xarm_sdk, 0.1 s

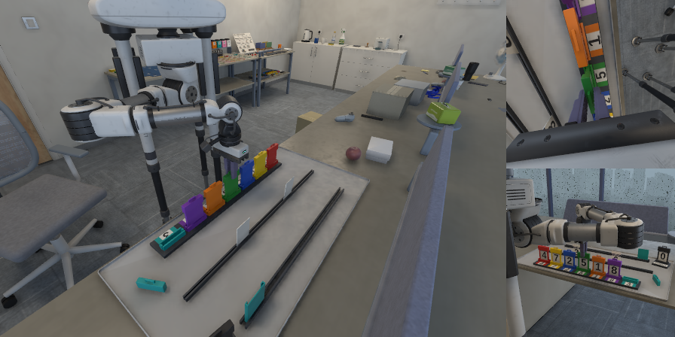R 557 64 113, 0 0 -100, -91 -42 0, 13. Base. Camera 1147 -172 567, -73 39 -56, 46 89 2
arm.set_servo_cartesian([556.9, 64.5, 112.8, 179.9, 0.2, -64.9])
arm.set_gripper_position(101)
base.move(0.0, 0.0, 0.0)

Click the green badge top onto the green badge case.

arm.set_servo_cartesian([556.9, 64.5, 107.8, 179.9, 0.2, -65.0])
arm.set_gripper_position(0)
base.move(-0.2, 0.1, 0.0)
